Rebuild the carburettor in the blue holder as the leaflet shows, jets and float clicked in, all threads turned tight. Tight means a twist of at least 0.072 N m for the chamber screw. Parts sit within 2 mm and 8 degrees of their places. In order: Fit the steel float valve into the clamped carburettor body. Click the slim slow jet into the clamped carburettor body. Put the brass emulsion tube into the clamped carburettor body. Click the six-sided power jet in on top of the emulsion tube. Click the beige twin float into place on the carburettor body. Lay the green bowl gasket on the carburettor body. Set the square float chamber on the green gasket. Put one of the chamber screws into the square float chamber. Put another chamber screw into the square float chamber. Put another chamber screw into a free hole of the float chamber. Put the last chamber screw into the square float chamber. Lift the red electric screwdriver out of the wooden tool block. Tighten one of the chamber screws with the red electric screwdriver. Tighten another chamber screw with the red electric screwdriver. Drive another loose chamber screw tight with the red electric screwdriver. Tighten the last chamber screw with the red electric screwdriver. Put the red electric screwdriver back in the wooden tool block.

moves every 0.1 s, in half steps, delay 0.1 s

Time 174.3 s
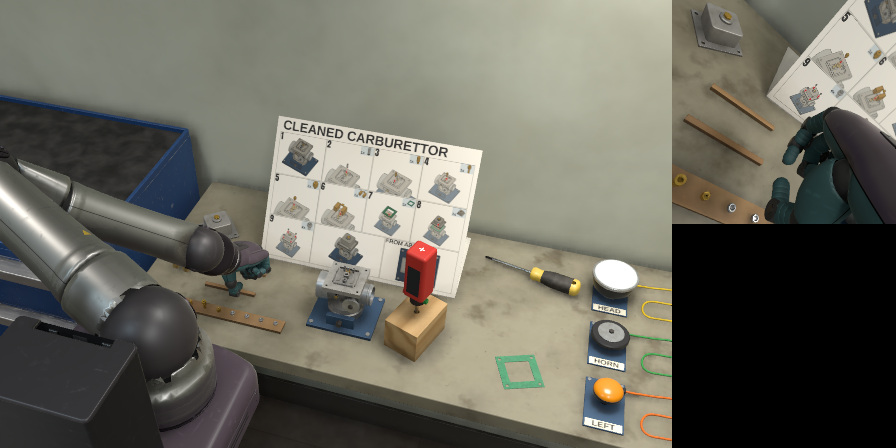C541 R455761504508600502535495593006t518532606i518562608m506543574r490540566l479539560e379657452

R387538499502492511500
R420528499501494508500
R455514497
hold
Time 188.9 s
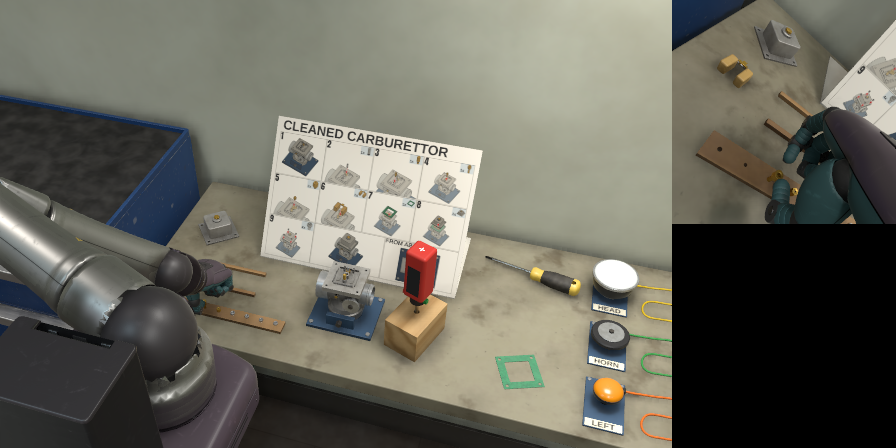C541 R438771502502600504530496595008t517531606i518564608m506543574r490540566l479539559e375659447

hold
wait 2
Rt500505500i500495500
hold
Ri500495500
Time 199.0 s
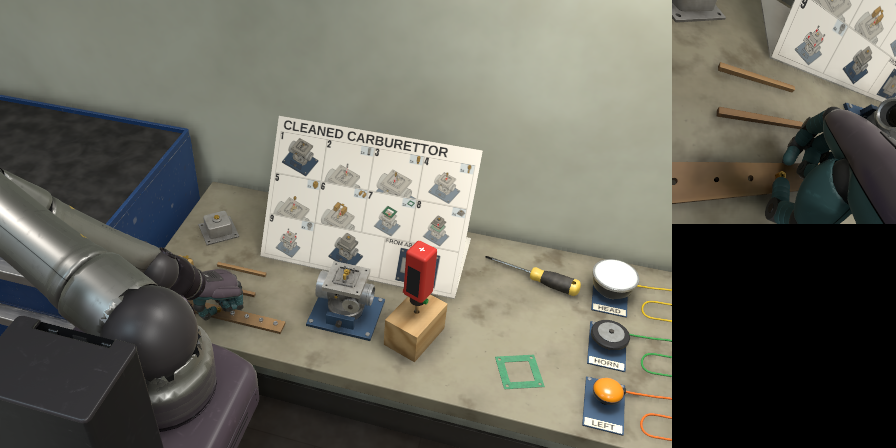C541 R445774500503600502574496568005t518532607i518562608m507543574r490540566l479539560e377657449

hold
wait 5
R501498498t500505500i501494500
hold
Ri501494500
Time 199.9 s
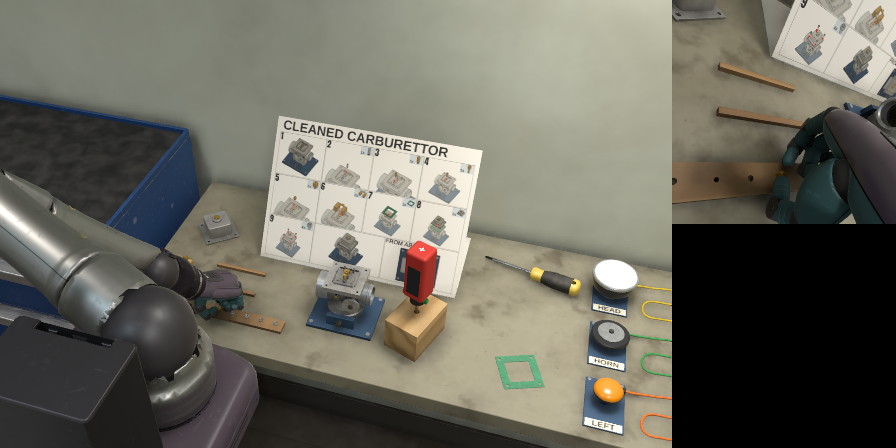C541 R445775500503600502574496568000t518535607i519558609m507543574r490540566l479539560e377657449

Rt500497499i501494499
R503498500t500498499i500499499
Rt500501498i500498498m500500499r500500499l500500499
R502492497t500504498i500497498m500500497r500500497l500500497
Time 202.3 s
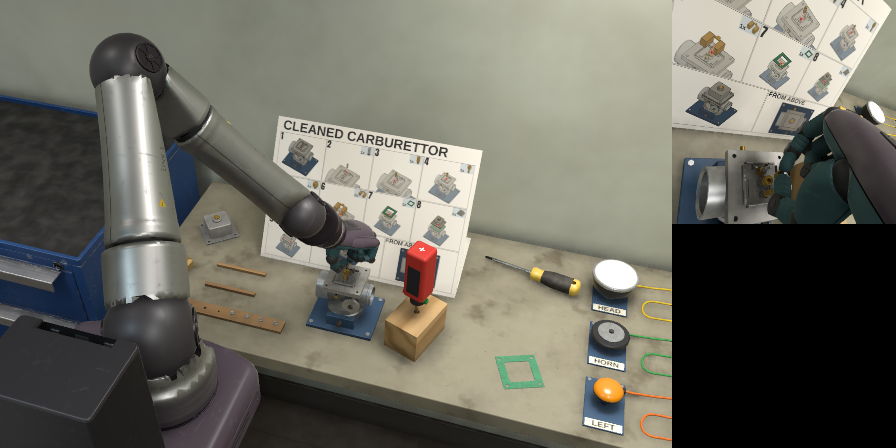C541 R508743499503600502574496568000t518535606i519553608m507544565r490541558l479541552e433625469

hold
R500504497506500505500
R500508497514500508500
R499510494516500509500
R501508496
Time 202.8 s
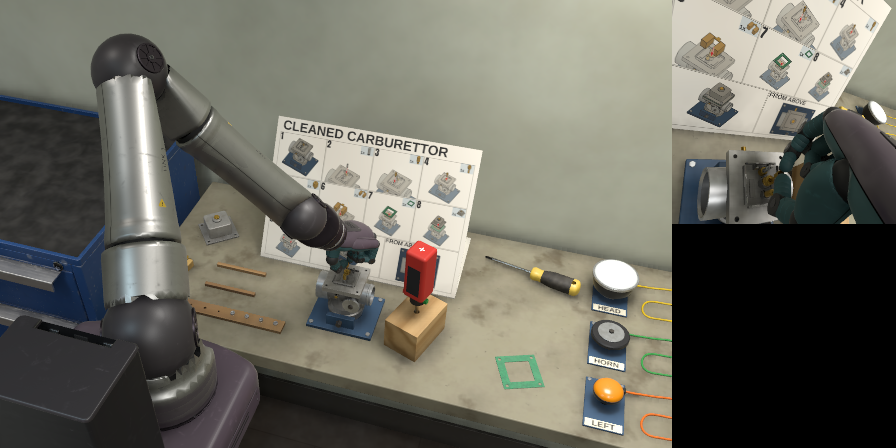C541 R508744500500600506574495567000t518535606i519553608m507544565r490541558l479541552e434626471

R501506496
hold
R500504497
R500504497
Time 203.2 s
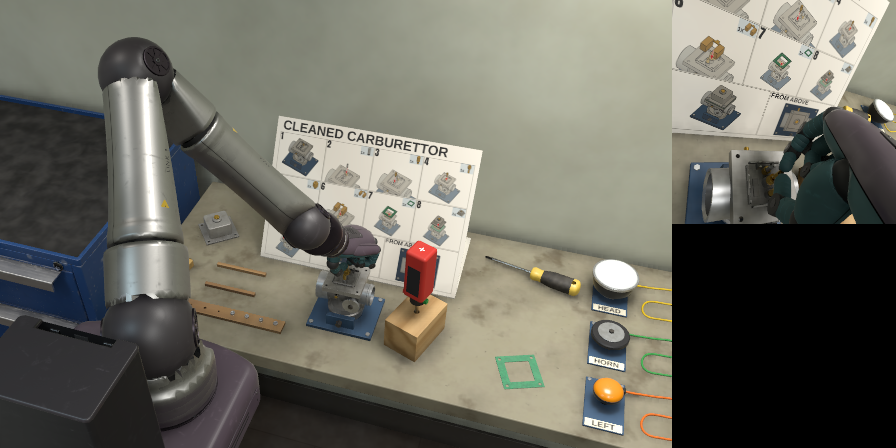C541 R508745499499600510574494567000t518535606i519553608m507544565r490541558l479541552e435627471

hold
R501504498
hold
R501504498
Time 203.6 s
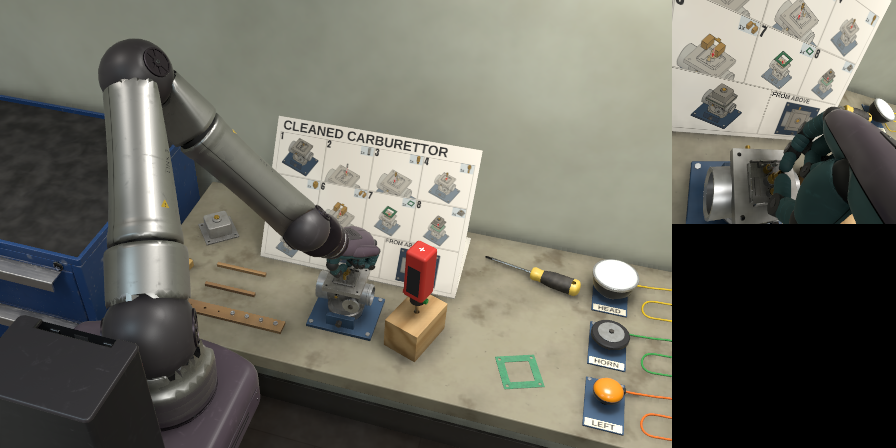C541 R508746499499600510574494567000t518535606i519553608m507544565r490541558l479541552e435628472

hold
hold
hold
R501502498
R501504498
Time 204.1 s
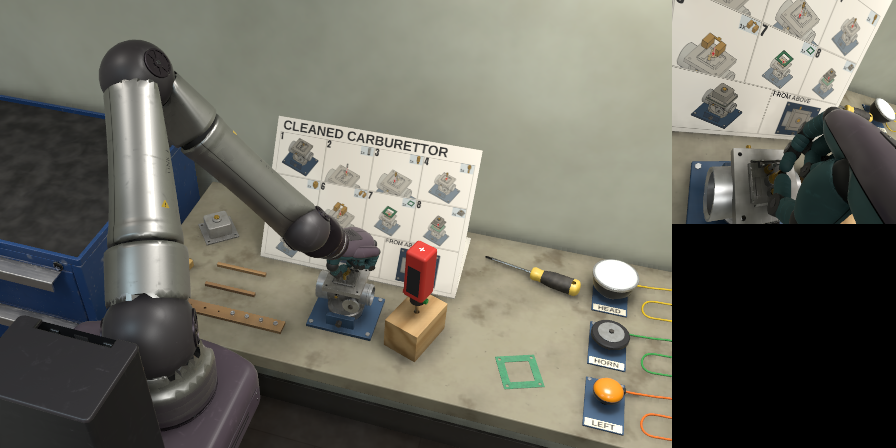C541 R508746499499600510574494567000t518535606i519553607m507544565r490541558l479541552e435629472

R501508498
R501510498
R500512497
hold
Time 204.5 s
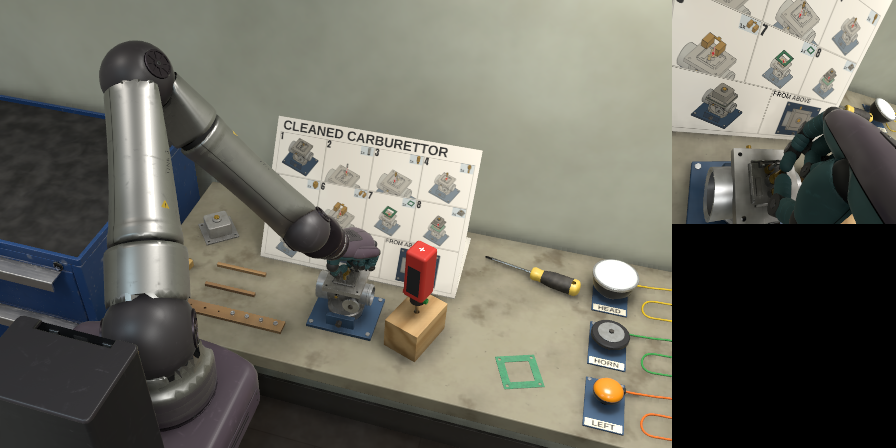C541 R508746499499599510574494567000t518535605i519553607m507544565r490541558l479541552e435629473

hold
hold
hold
hold
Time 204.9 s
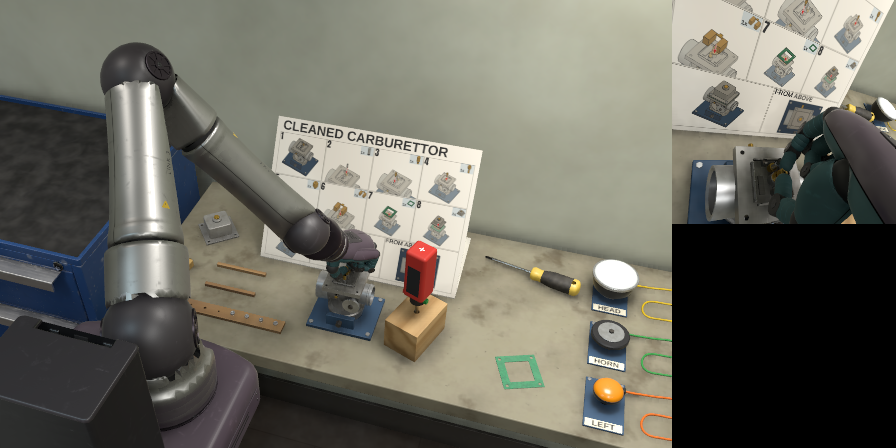C541 R508748499499600510574494567000t517536605i519554608m507544565r490541558l479541552e435630473

hold
R502504497t501506498i501493497r500501500
R502506497t501507498i501492496
R502508497
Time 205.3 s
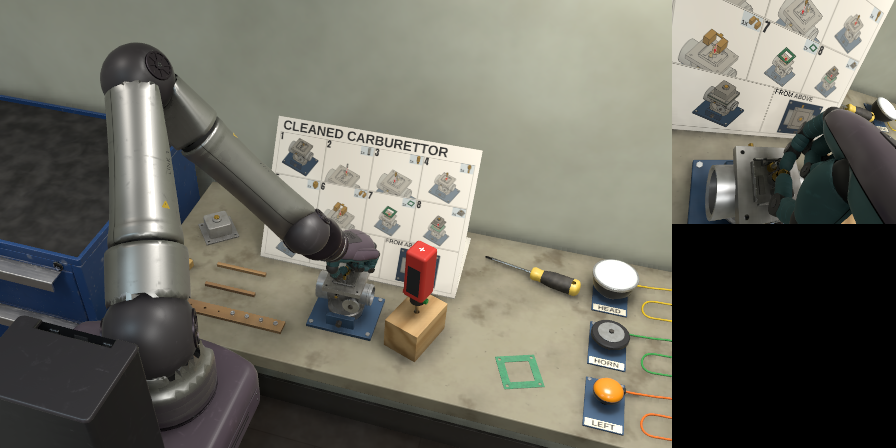C541 R508748499499600510574494567000t517536605i519553608m507544565r490542558l479541552e435630473

Rt502508497i502492495
Rt502509497i502491495
R502508497
Rt502509497i500490494m500500499r500501499
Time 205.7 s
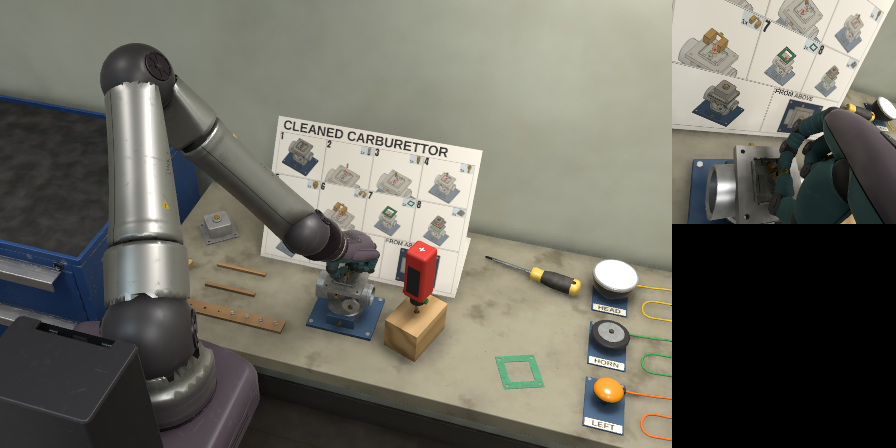C541 R508748499499600510574494567000t517536604i520553608m507544565r490542558l479541552e435630473

hold
Rt502510497m500501498r500501498l500501499
hold
hold
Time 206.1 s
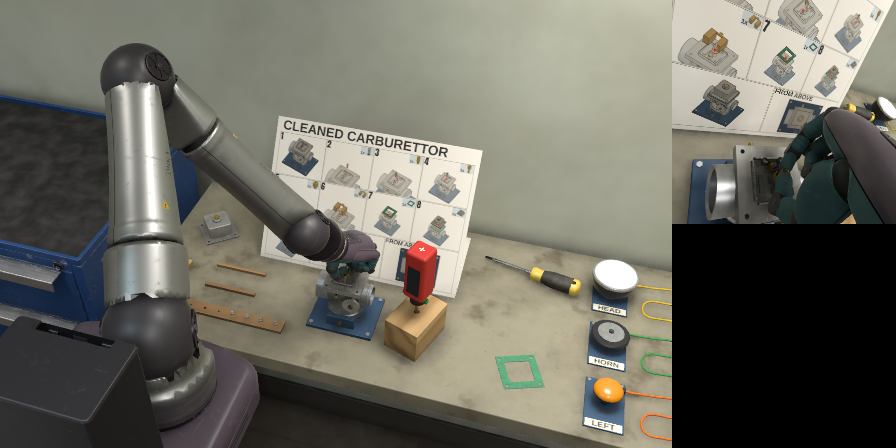C541 R508748499499600510574494567000t518536604i519553607m507545563r490543556l478542551e435630473

R501510498t502512496i503488492
R501512498t502513495i503487491
R501514498
hold
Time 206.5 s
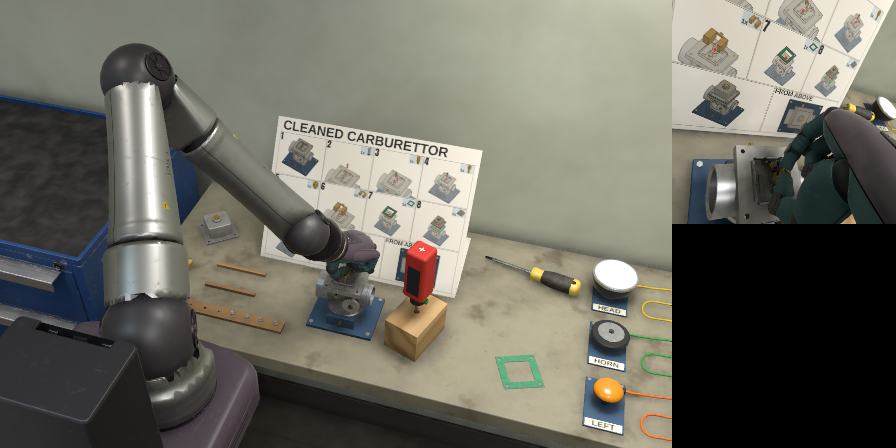C541 R508748499499600510574494567000t517537604i519552607m507545563r490543556l478542551e435631473

R504514498
R504514498
hold
hold
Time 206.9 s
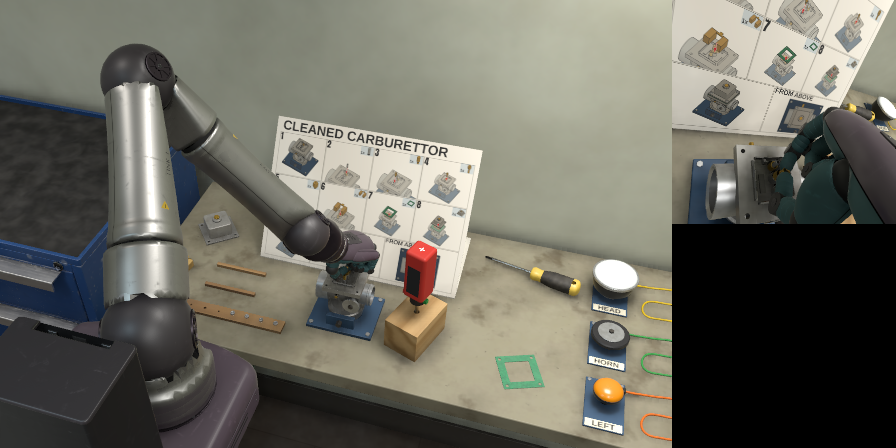C541 R508748499499600510574494567000t518537603i519552607m507545563r490543556l478542551e435631474

hold
R503516500t502515494i503485491
R503518500t502516493
R503520500
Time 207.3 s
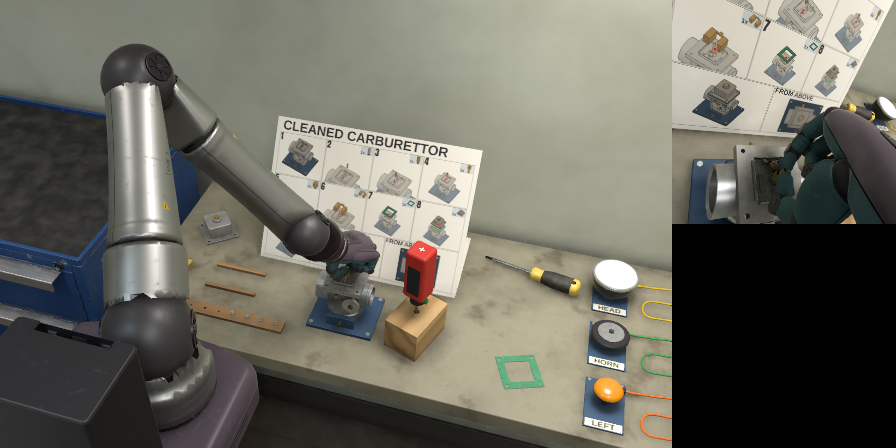C541 R508748499499600510574494567000t518537603i519552607m507545563r490543556l478542551e435631473

R503522500
hold
hold
hold
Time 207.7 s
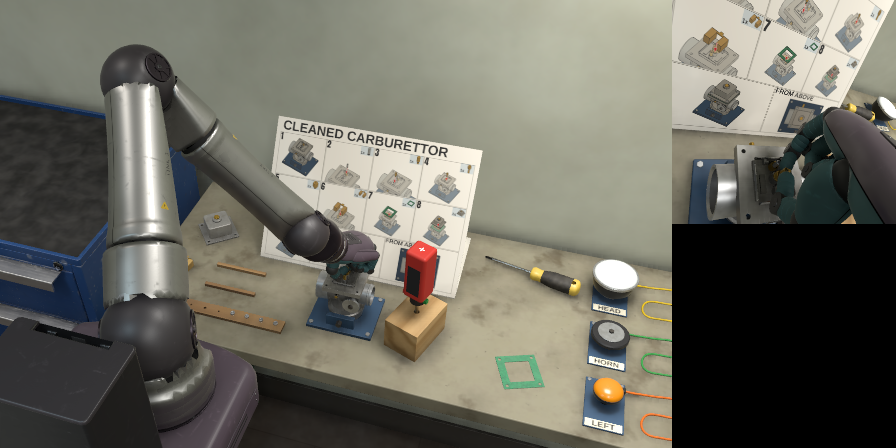C541 R508748499499599510574494567000t517537603i519552606m507545563r490543556l478542551e435631474

hold
R502522497
R502524497
R502526497
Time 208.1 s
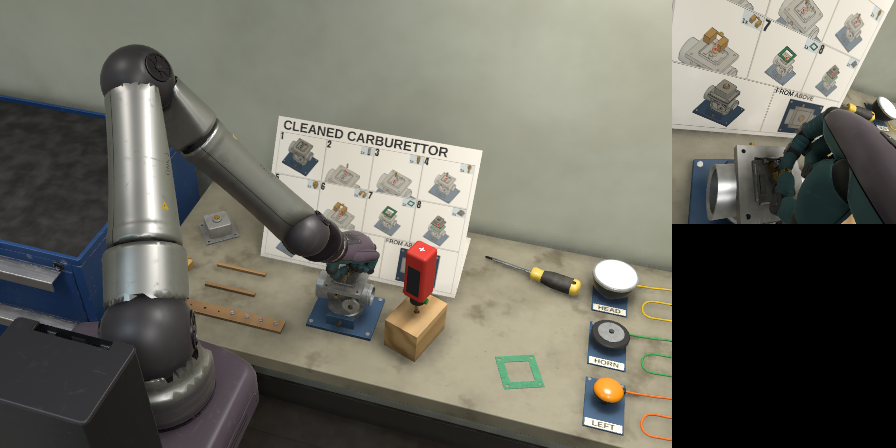C541 R508748499499599510574494567000t517537602i519553606m507545563r490543556l478542551e435631474

R504528498
hold
hold
hold
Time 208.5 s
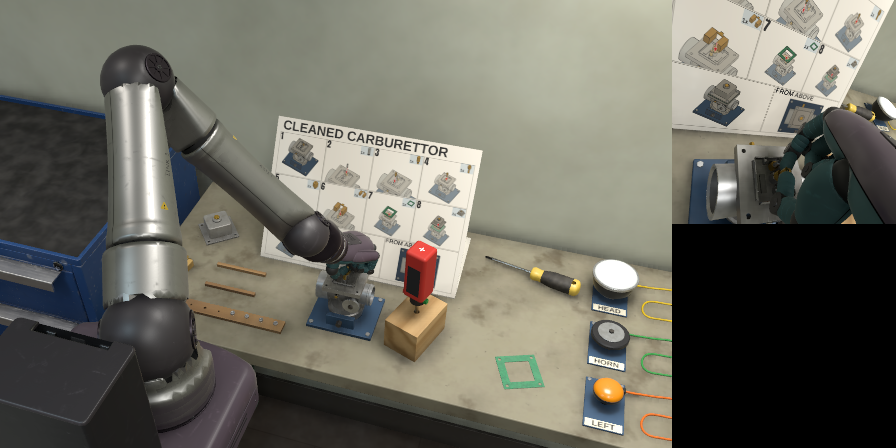C541 R508748499499599510574494567000t517537602i519553606m507545563r490543556l478542551e435631474

hold
R504530498
R504532498
R504534498
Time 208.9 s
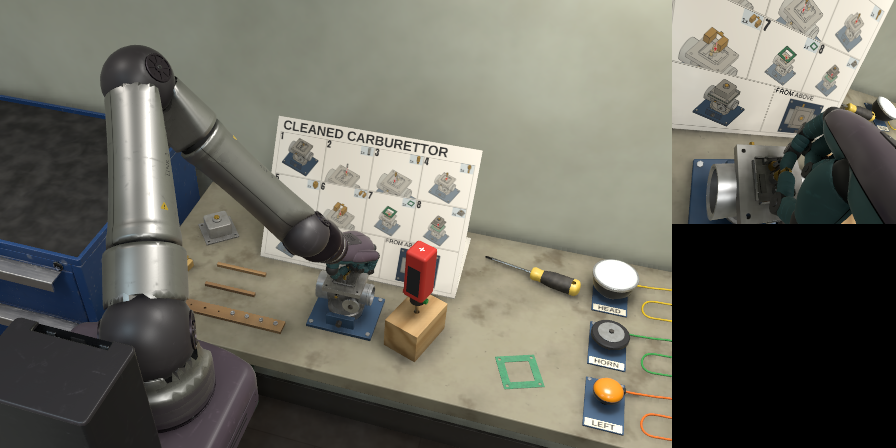C541 R508748499499599510574494567000t517537602i520553606m507545563r490543556l478542551e435631474

hold
R504534498
R504534498499500502500
hold
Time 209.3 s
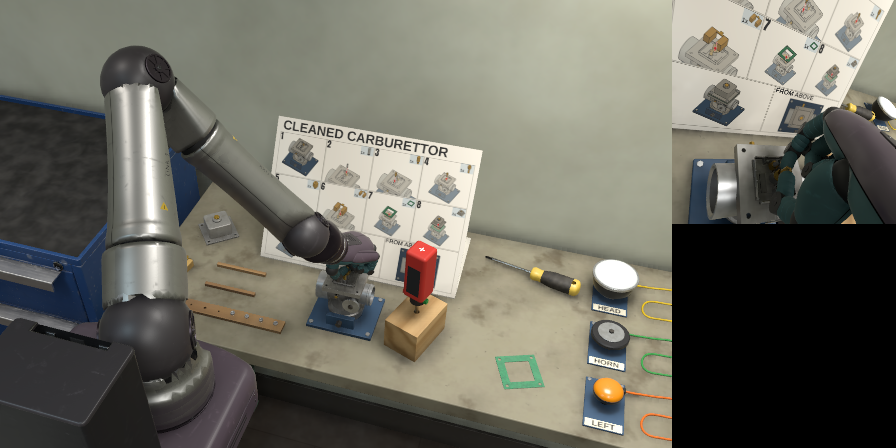C541 R508749499499599510574494567000t517538601i520553605m507545563r490543556l478542551e435631474

hold
R503534500
Re489538519
hold
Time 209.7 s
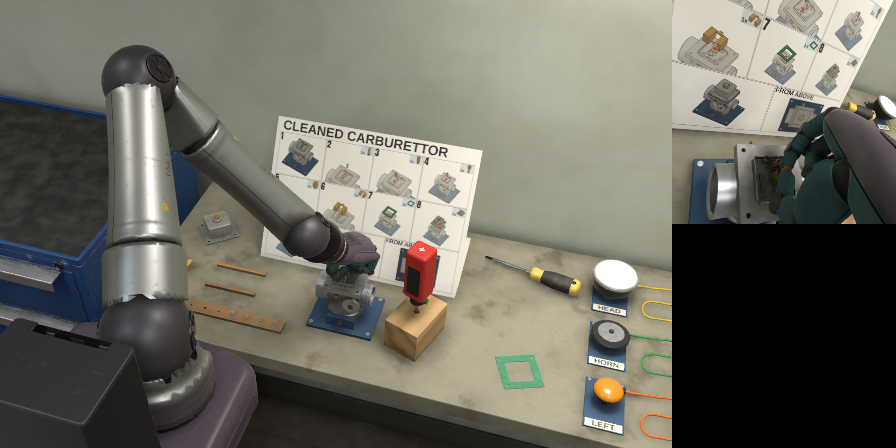C541 R508749499498599510574494567000t517538601i520553605m507545563r490543556l478542551e436631474

hold
hold
hold
hold
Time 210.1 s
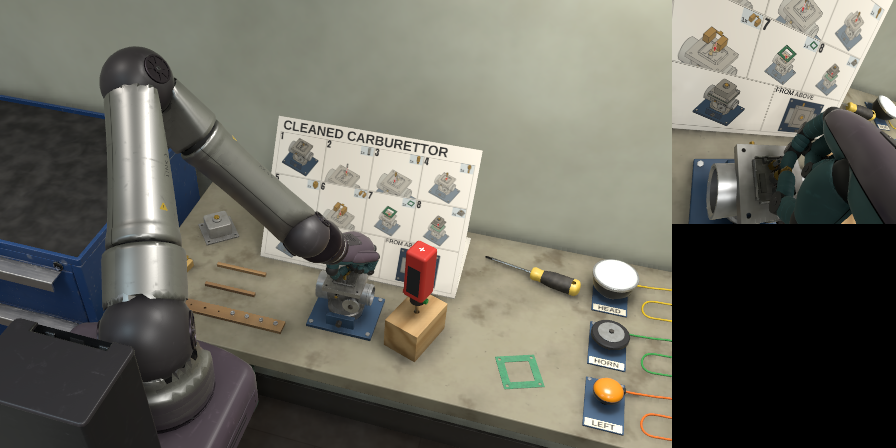C541 R508749499498599510574494567000t517538601i520553605m507545563r490543556l478542551e435632474

R503536500
R503538500
R504540498
R504540498
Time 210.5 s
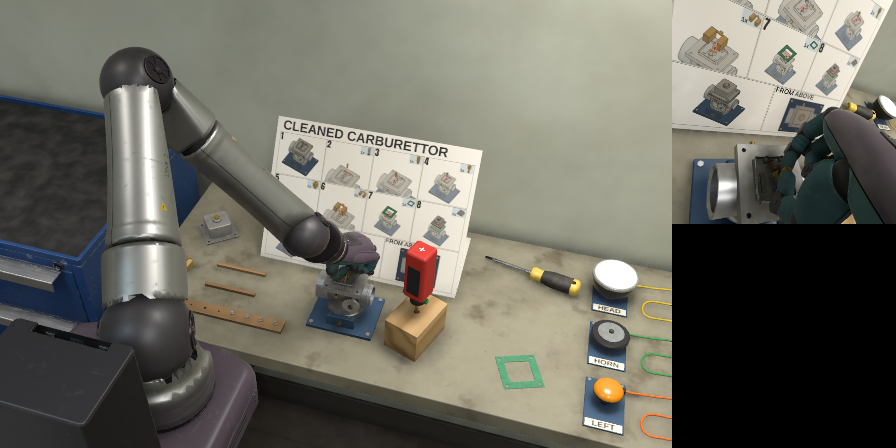C541 R508749499498599510574494567000t517538601i520553605m507545563r490543556l478542551e435632474

hold
R503540500t503514497
hold
hold
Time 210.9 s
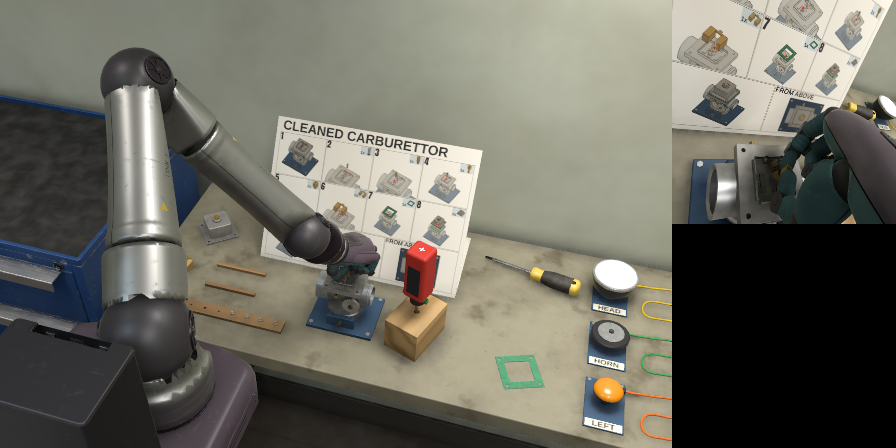C541 R508749499498599511574494567000t517538600i520553604m507545563r490543556l478542551e435632475

hold
hold
hold
hold
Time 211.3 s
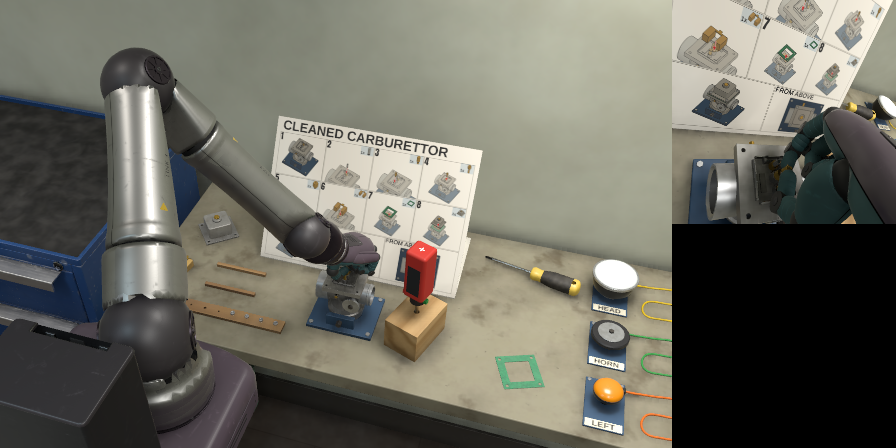C541 R508749499498599511574494567000t517538600i520553604m507545563r490543556l478542551e435632475

hold
hold
hold
hold
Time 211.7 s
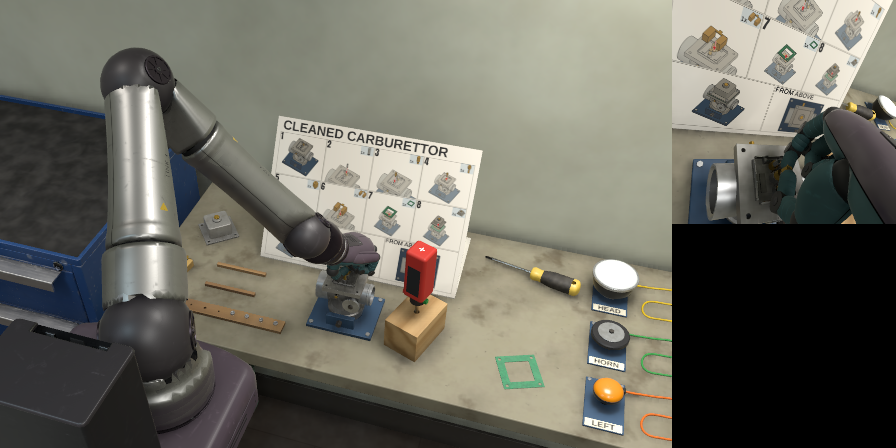C541 R508749499498599511574494567000t517538600i520553604m507545563r490543556l478542551e435632475

hold
hold
R501532498t502512498i502485494
R501524498t502511500i502487496
R501518498t502509500i502488496
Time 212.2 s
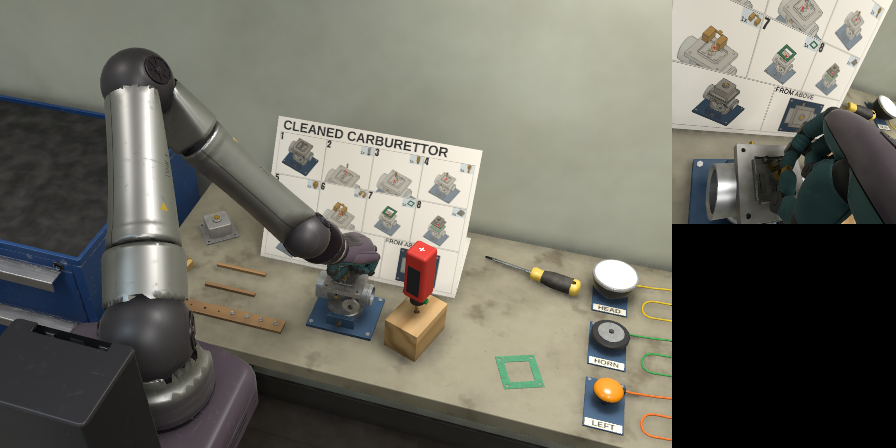C541 R508749499498599510574494567000t517538600i520553604m507545563r490543556l478542551e435632474

R501516498t502509501i502489497
R502516497t502508500i502490496
Ri502490496
hold
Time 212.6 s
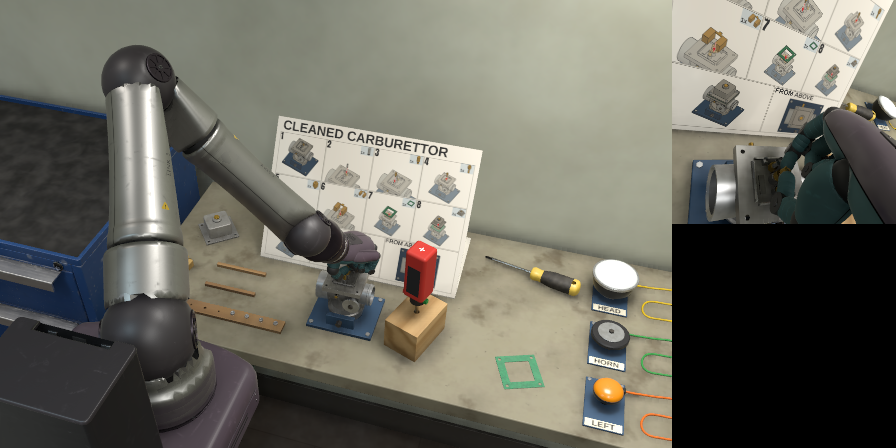C541 R508748499498599510574495567000t517538602i519553606m507545563r490543556l478542551e435631474

Ri502490496
Rt502508499
Ri502491496
hold
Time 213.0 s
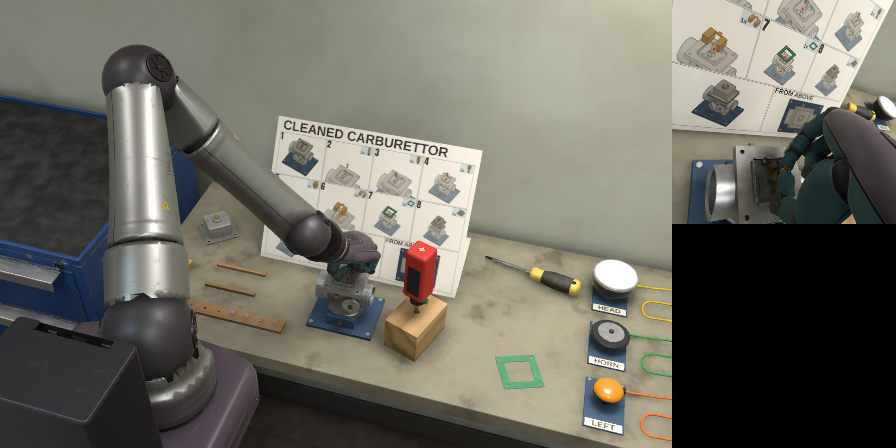C541 R508748499498599510574495567000t517537602i519553606m507545563r490543556l478542551e435631474

R500518497
hold
hold
hold
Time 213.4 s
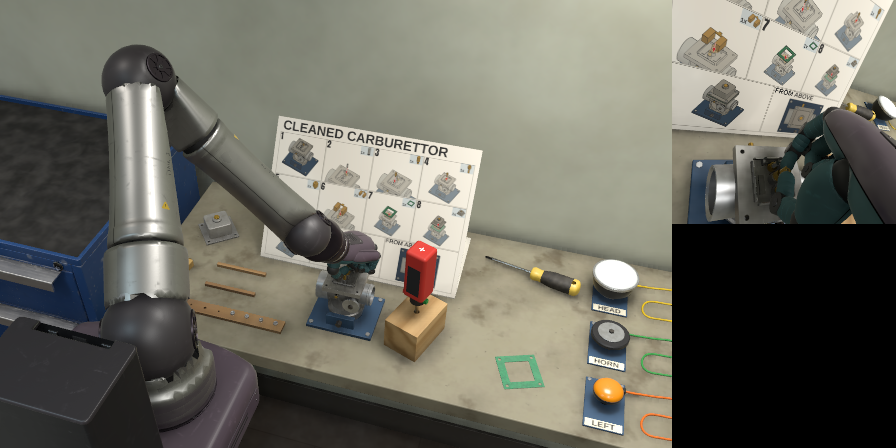C541 R508748499498599510574495567000t517538602i519553606m507545563r490543556l478542551e435631474

hold
hold
hold
hold
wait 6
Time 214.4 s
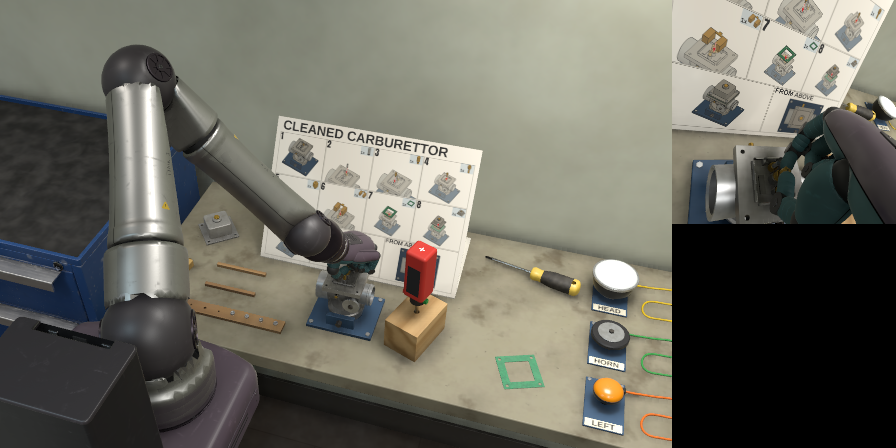C541 R508748499498599510574495567000t517538602i519553606m507545563r490543556l478542551e435631474

hold
hold
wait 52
R501510496t501505500i501494498
R501502496t500501500i500498500
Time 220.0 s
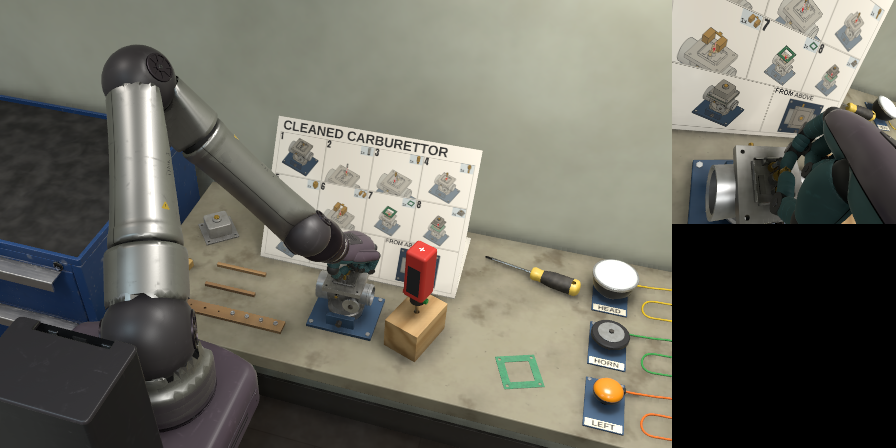C541 R508748499498599510574495567000t517538602i519553606m507545563r490543556l478542551e435631474

R501498496t500498500i500501500
R501496496t500496500i500503500
R501494496t500495502i500503500
R501492496t500497502
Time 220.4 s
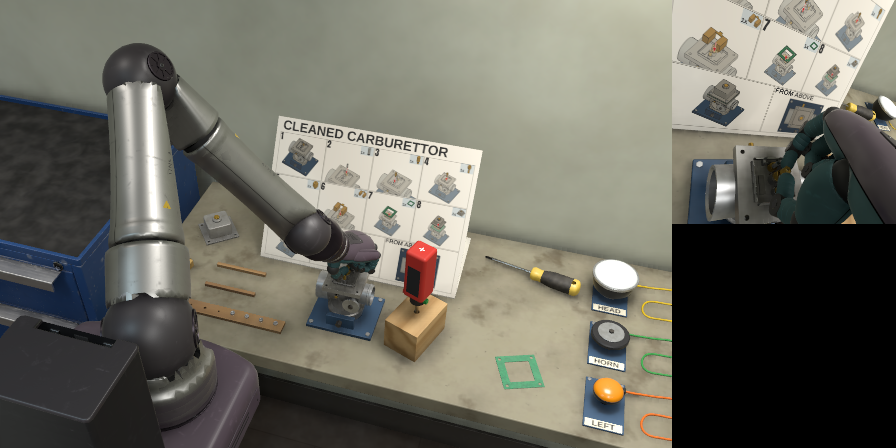C541 R508748499498600509574495567001t516535602i519556607m507545563r490543556l478542551e435630473

R501492498t500499500i499503500m500500501r500500501
R501492498t501500500i499504500m500499505r500500503l500500503
R501488498t501500502i499504501m500499506r500497506l500499504
R501478498t501499502m499500506r500499504l501497506
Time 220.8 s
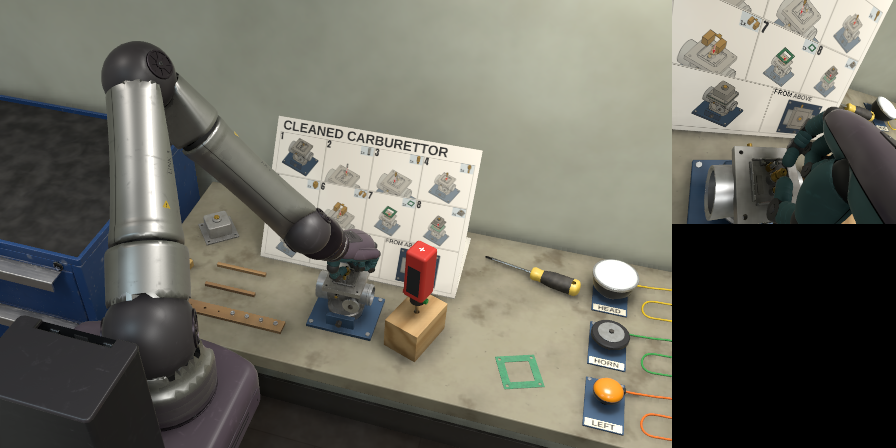C541 R508747499498600510574495567005t517533604i518560607m507544566r490543558l478542553e435629472

R501466498m499500506r500497504l501498504
R501456498t500499501i500501500m500499504r500498503l500500502
R502464497m500499503r500499503l500500502
Rm500500502
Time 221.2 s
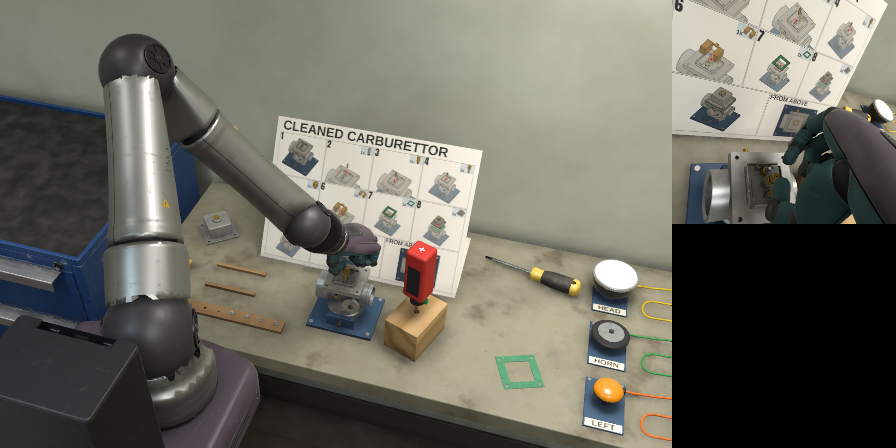C541 R508742499498600510574495567006t517532606i518562608m506544572r490539564l478540557e436623468

Rr500500502
Rr500501501l500500501
hold
R500500497
R498498496506500495500e467524511
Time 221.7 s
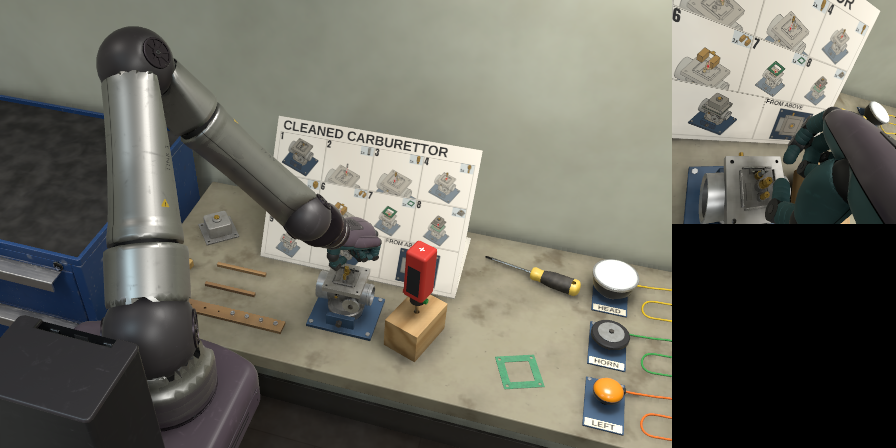C541 R508740499498600510574495567007t517531606i518563608m506544574r490540566l478539559e437622467

R495494494517500483500
R491490491527500473500
R490486490533498465500
R494484491531498468500
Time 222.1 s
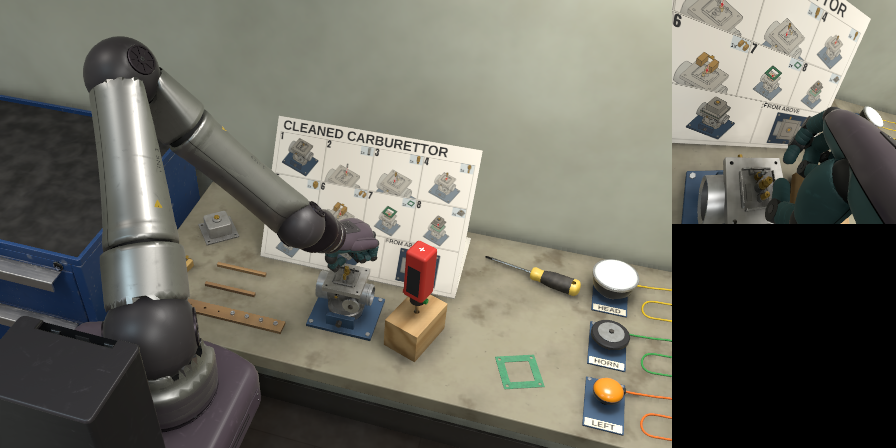C541 R507739499507598518573483566007t517531606i518563608m506544574r490541566l478539560e424632472

hold
hold
hold
hold
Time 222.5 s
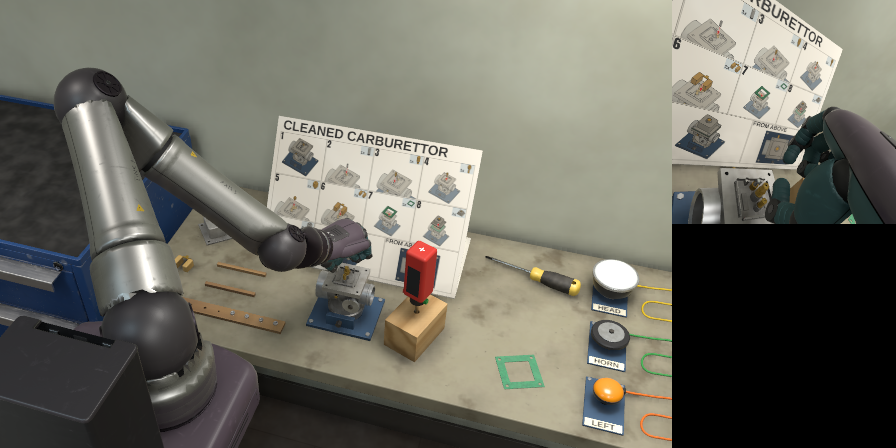C541 R507737499518594529569467564007t517531606i518563608m506544574r490541566l478539560e417640473

hold
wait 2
Rt504502501i499503503m500500501
Rt524513502i498522510m499502517r500499507l500500501
Rt541530495i500550507m498527545r498507532l500500516
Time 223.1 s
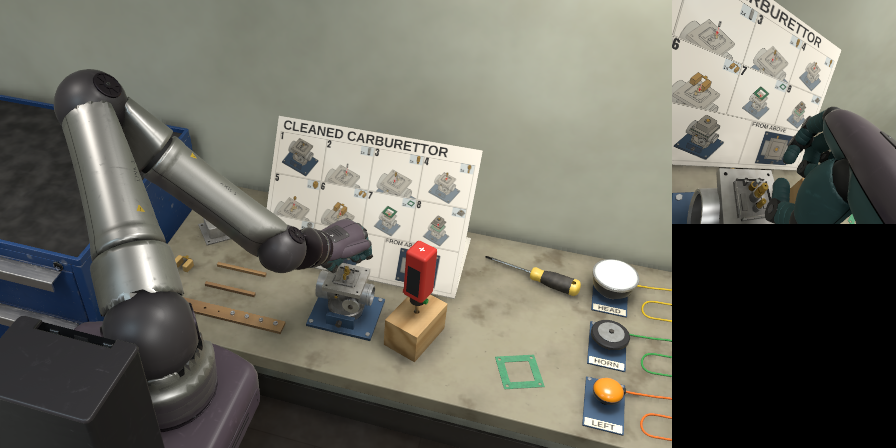C541 R507738499518594529570467564007t520533607i517565610m506543575r490540566l478539560e417640473

Rt541546482i508567490m497579544r494547553l492522541
Rt521552470i509550484m499598513r491591532l481566535
Rt498544471i508524486m500578480r493588500l481578507
Rt488527482i504509492r499551482l489553487
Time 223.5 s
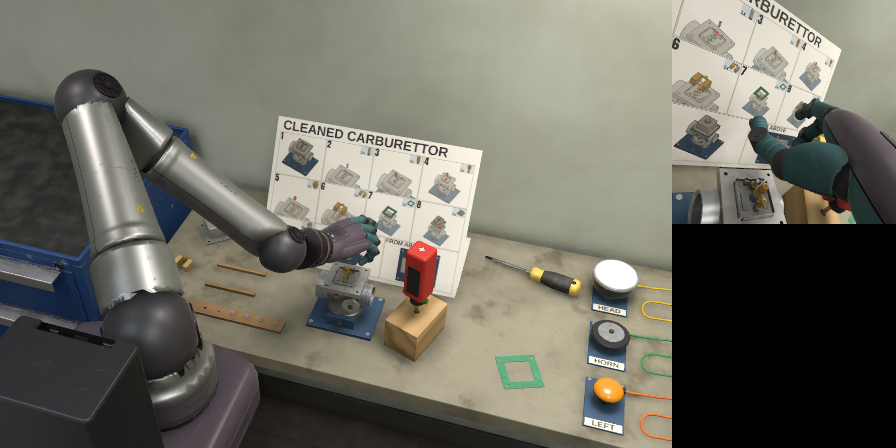C541 R507738499518594529570467564034t568585586i524636605m503632619r482609620l465584605e417640473

Rt493510492i501501499m501509491l499514492
Rt496493506i494479517m500482512r502495504l500502499
Rt494477513i490446528m500428519r503454517l502484509
Rt483464512i493421520m501401485r506413495l511443506
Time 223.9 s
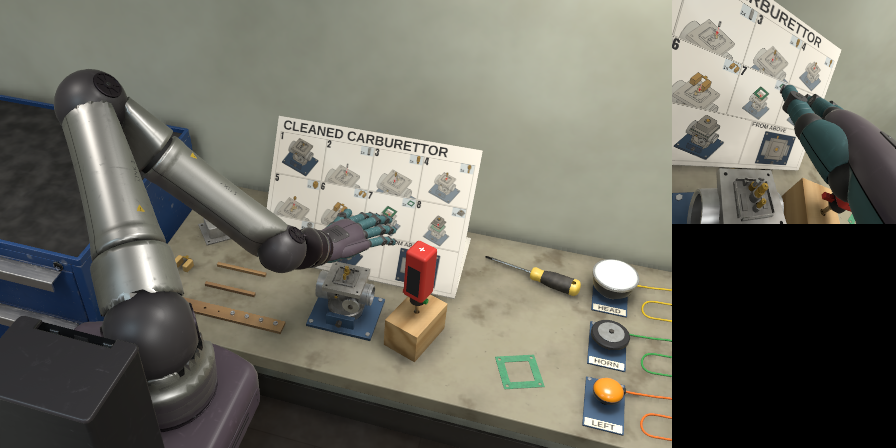C541 R507738499518594529570467564024t558601576i524634606m504646609r483636606l460615593e417640473

Rt471457501i498433506m502422455r506418457l516427477
Rt474466494m502467456r504455451l512448458
Rt483478496l508483465
Rt492491497i500496499m500499494
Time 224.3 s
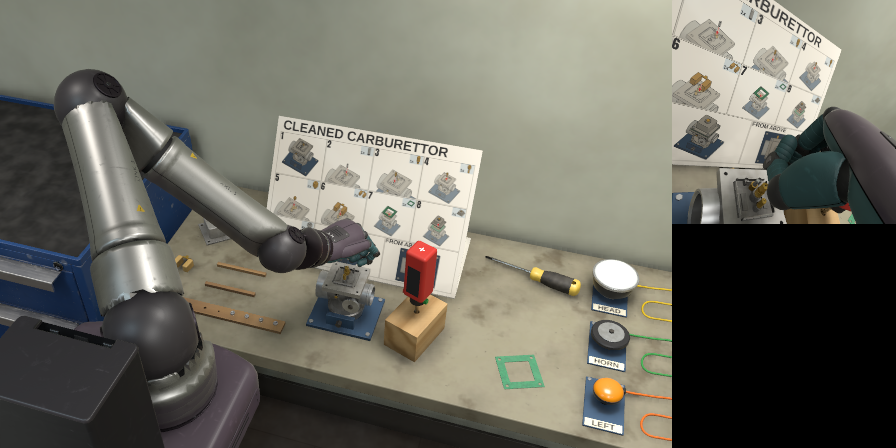C541 R507738499518594529570467564000t529551584i517552626m506544578r490540574l476539568e417640473

Rt496497498i500496499r500500494l501500496
R500502497t497498499i500498499
R495510494t498498499i500498499
R493516493
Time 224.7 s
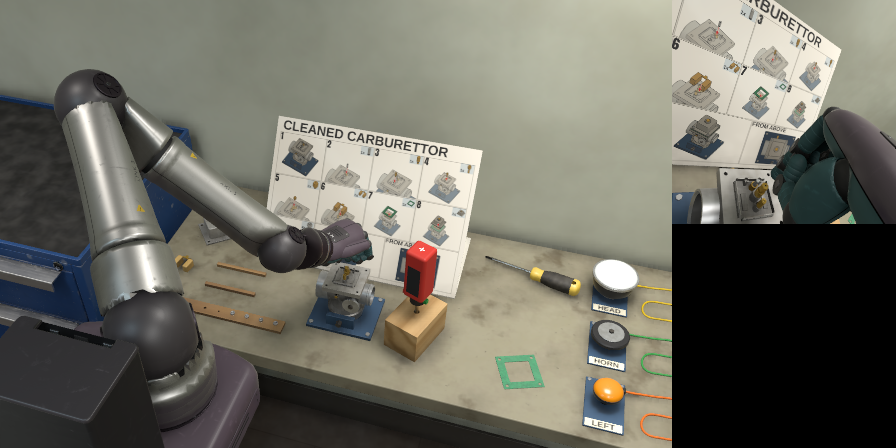C541 R507738499518594529570467564000t522545581i517548624m506543575r490540566l477539560e416641474

R495518494
R498514496
R500510497
R502508497
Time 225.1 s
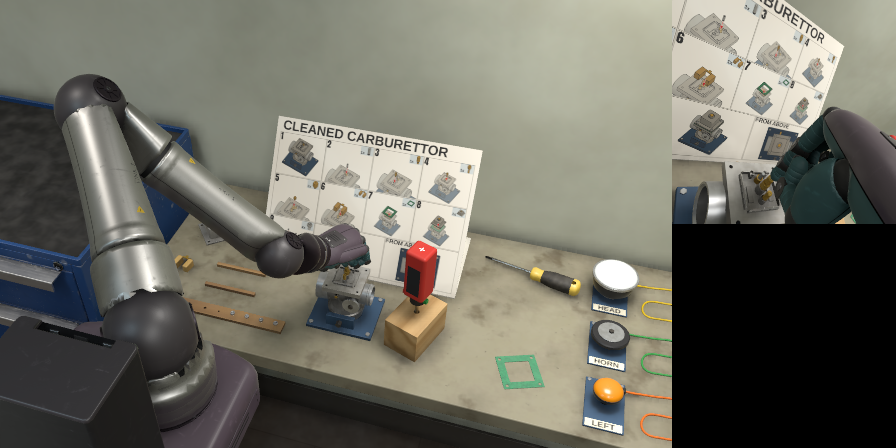C541 R506740498518594529569467564000t521544581i517548624m506543575r490540566l478539560e416643475

R502508497
R502508497
R501508498
R500510497i499503501
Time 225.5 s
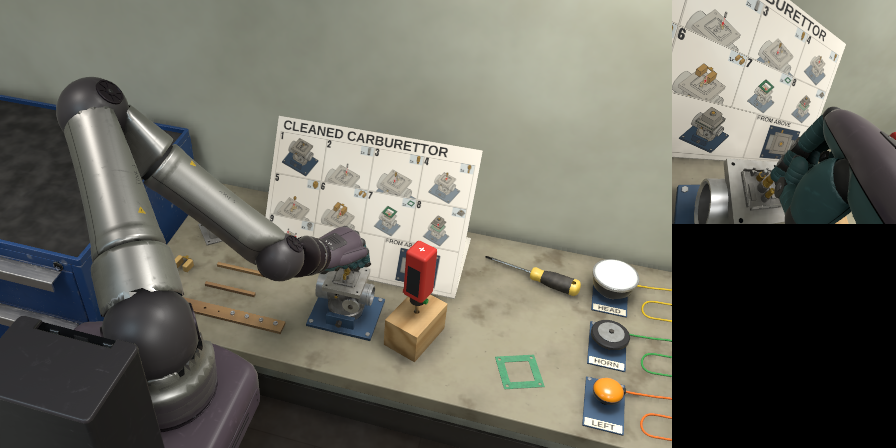C541 R506741498518594529569467564000t521544581i517548624m506543575r490540566l478539560e416644475

R501514498
hold
R502512497
Ri500502501
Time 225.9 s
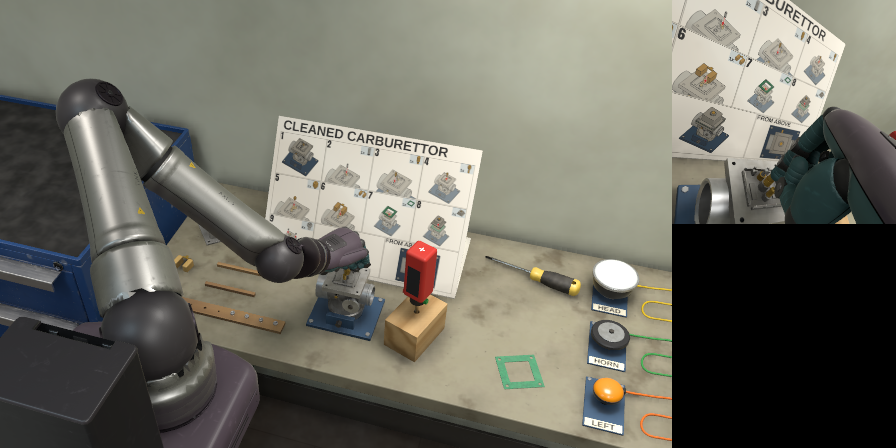C541 R506742498518594530569466564000t521544581i517548624m506543575r490540566l478539560e416645475

hold
Ri500501500
R501512498i500499500
Ri500498499
